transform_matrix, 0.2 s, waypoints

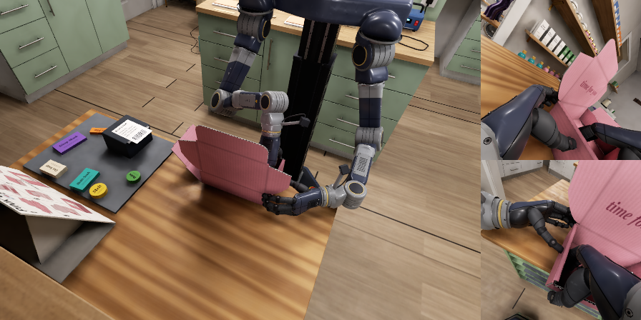R 447 56 885, -15 23 -96, 99 2 -15, 58, tips 16 9 124, 19 81 125, 4 83 125, -11 83 121, -27 86 109. L 539 82 925, -11 -99 -13, -98 12 -14, 84, tips 14 3 124, 21 -97 125, 4 -97 125, -13 -97 121, -27 -94 107. Base. Camera 1065 196 1609, -62 -27 -73, -44 90 4
right matrix: 0.012 0.989 -0.150 0.447 0.973 0.023 0.230 0.056 0.231 -0.149 -0.962 0.885; gripper: 0.058; thumb: 0.016 0.009 0.124; index: 0.019 0.081 0.125; middle: 0.004 0.083 0.125; ring: -0.011 0.083 0.121; little: -0.027 0.086 0.109
left matrix: -0.152 -0.983 -0.105 0.539 -0.117 0.123 -0.985 0.082 0.981 -0.137 -0.134 0.925; gripper: 0.084; thumb: 0.014 0.003 0.124; index: 0.021 -0.097 0.125; middle: 0.004 -0.097 0.125; ring: -0.013 -0.097 0.121; little: -0.027 -0.094 0.107
base: 0.000 0.000 0.000

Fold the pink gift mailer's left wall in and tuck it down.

right matrix: -0.002 0.984 -0.178 0.445 0.972 0.044 0.233 0.061 0.237 -0.173 -0.956 0.877; gripper: 0.059; thumb: 0.016 0.012 0.124; index: 0.027 0.089 0.126; middle: 0.003 0.084 0.126; ring: -0.013 0.085 0.122
left matrix: -0.145 -0.982 -0.124 0.538 -0.123 0.142 -0.982 0.077 0.982 -0.127 -0.141 0.924; gripper: 0.081; thumb: 0.014 0.000 0.125; index: 0.022 -0.095 0.126; middle: 0.004 -0.096 0.125; little: -0.029 -0.098 0.106
